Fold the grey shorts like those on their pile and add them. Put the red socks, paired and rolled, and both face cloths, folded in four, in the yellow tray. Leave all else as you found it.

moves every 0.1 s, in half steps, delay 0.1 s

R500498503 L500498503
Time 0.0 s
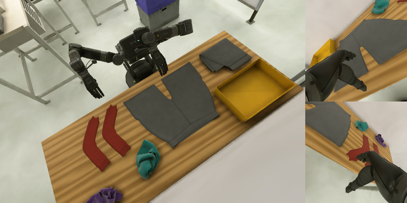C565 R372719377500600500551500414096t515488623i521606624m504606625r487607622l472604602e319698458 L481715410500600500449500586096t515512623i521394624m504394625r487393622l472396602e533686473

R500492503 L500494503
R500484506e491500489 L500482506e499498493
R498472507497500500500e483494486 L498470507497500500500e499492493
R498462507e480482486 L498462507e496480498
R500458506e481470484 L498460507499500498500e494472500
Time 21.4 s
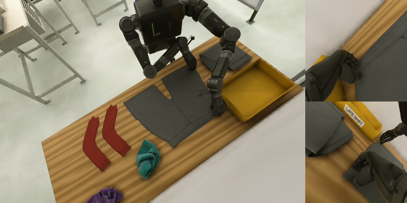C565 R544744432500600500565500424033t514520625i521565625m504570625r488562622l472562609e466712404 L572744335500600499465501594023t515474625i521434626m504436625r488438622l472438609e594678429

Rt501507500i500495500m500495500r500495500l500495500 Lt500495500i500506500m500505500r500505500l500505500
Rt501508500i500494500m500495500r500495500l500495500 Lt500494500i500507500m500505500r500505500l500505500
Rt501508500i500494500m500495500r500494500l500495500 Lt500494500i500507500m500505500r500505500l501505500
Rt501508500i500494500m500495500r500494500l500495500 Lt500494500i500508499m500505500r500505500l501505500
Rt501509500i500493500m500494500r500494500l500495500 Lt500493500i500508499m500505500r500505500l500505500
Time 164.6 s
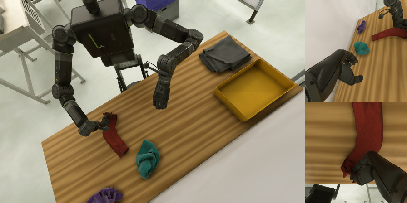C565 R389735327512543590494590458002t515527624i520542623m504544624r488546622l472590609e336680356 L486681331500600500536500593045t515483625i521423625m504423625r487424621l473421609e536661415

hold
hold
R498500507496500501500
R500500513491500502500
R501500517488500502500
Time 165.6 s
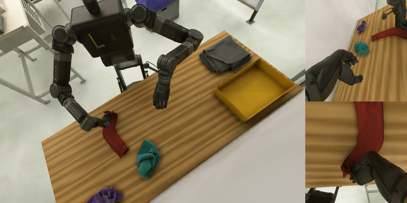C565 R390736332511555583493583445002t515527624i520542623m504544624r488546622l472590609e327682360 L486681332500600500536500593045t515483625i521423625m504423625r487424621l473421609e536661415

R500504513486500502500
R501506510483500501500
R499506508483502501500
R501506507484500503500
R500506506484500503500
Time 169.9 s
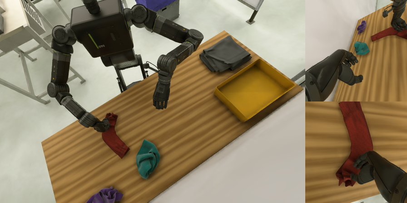C565 R388737319509577564490564424023t515528625i521565625m504565626r487566622l472568609e325680359 L486681331500600500536500593045t515483625i521423625m504423625r487424621l473421609e536661415

R498480488496500501500
R498478491494500500500
R496478493494500500500
R496478493494500500500
R498478494496500501500
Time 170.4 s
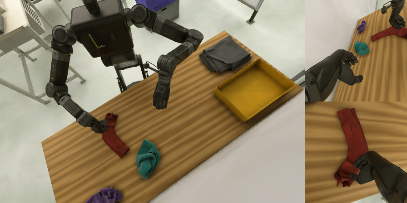C565 R387732316508580560489560421023t515528625i521565625m504565626r487566622l472568609e324677358 L486681331500600500536500593045t515483625i521423625m504423625r487424621l473421609e536661415

R498478494496500501500
R499478496496500501500
R497486497
R497494500
R498498501
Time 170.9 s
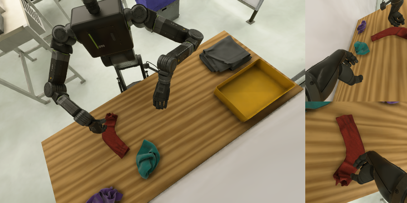C565 R387728314508582557489558419023t515528625i521565625m504565626r487566622l472568609e324676357 L486681331500600500536500593045t515483625i521423625m504423625r487424621l473421609e536661415

hold
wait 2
R500494516486500502500t500495500i500505501m500506500r500505500l500505500
R502488533471500503500t500489500i500511501m500511500r501510500l500511500e465498517
R502486540467500504500t500488500i500512500m500512500r501510500l500511500
R503488537467500504500r500508500l500508500
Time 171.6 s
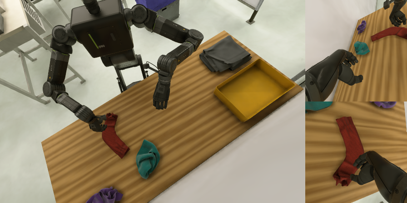C565 R387727318506589545488546412037t515521625i521573626m504573626r488573622l472575609e318676360 L486681331500600500536500593045t515483625i521423625m504423625r487424621l473421609e536661415

R503492534467500504500
R503494531469500503500
R503496531469500503500
R504496533467500504500
R503496531470500505500
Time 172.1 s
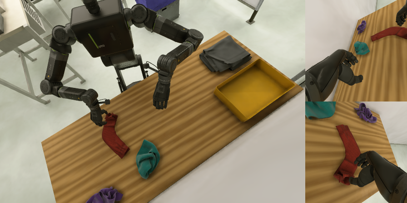C565 R389725326502599513486513402048t515515625i521578625m504578626r487578622l472581609e314679365 L486681331500600500536500593045t515483625i521423625m504423625r487424621l473421609e536661415

R503498531469500503500
R502500530467500504500
R503502529467500504500
R505504527467500504500e511520509
R505510527468500506500e513520510
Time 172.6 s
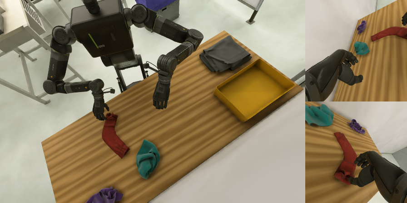C565 R390726333498598482486482403048t515515625i521578625m504578626r487578622l472581609e315684369 L486681332500600500536500593045t515483625i521423625m504423625r487424621l473421609e536661415

R506514526468500506500
R506518526467500504500
R505524525469500503500
R503528521469500503500
R503530516469500503500
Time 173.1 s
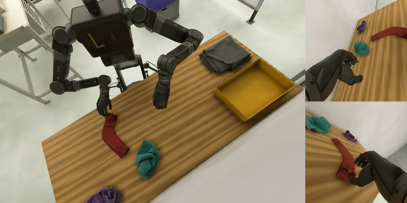C565 R391731338494588454488453412048t515515625i521578625m504578626r487578622l472581609e319692374 L486681332500600500536500593045t515483625i521423625m504423625r487424621l473421609e536661415

R501534510471500503500e513534534
R499542498481500503500
R497544490
R498528491
hold
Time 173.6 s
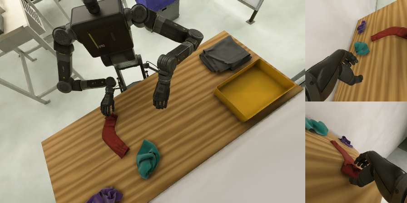C565 R391740338492581441489441420047t515517625i521578625m504578626r487578622l472581609e322697379 L486681332500600500536500593045t515483625i521423625m504423625r487424621l473421609e536661415

R497502500t500498500
hold
R497502497
R497502490t500496500
R495502485
R494502481t501496500
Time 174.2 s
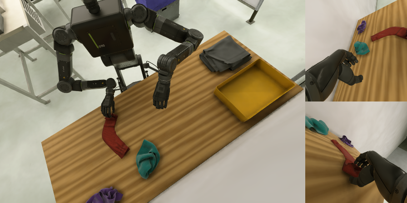C565 R391740336492581442489441420047t515517624i521578625m504578626r487578622l472581609e321697379 L486681332500600500536500593045t515483625i521423625m504423625r487424621l473421609e536661415

R494502481t501496500
R495502485
Rt500496500
hold
Rt500496501
Rt500500501i500498500m500497500r500497500l500498500
R496504498t500504501i500495500m500494500r500494500l500495500
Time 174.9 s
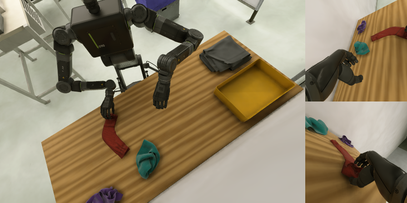C565 R391740334492581442489441420046t515516624i521577625m504577626r487577622l472580609e321696378 L486681332500600500536500593045t515483625i521423625m504423625r487424621l473421609e536661415

R496506495t500504500
R498506494t500504500i500495500m500494500r500494500l500495500
R498504494t500504500i500495500m500494500r500494500l500495500
R496504495t500503500m500494500r500494500l500495500
R496504495t500503500i500496500m500494500r500494500l500495500
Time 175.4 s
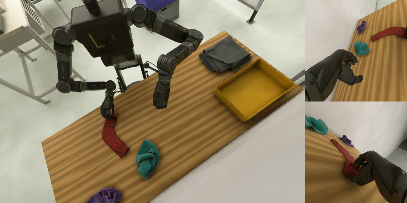C565 R391742333492581442489441420030t516524624i521570625m504568626r487568622l472572609e321696378 L486681332500600500536500593045t515483625i521423625m504423625r487424621l473421609e536661415

R496504495t499503500i500496500m500494500r500494500l500495500
R498504494t499503500i500496500m500494499r500494500l500495500
R498504494t499502500i500495500m500494499r500494500l500495500
R499504496t500502501i500495500m500495500r500494499l500495500
R497504497t500502501i500495500m500496500r500494499l501494500
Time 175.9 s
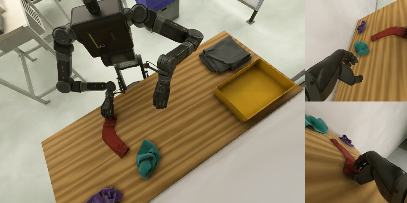C565 R391743331492581442489441420016t515530624i521563625m504559625r487559622l472564609e321696378 L486681332500600500536500593045t515483625i521423625m504423625r487424621l473421609e536661415

R497504497t500502501i500495500m500496500r500494500l501494500
R498504494t500503500i500495500m500495500r500495500l500494500
R498504494t500504500i500495500m500495500r500495500l500495500
R498504494t500503500i500495500m500495500r500494500l500495500
R498504494t500503501i500494500m500495500r500495500l500494500
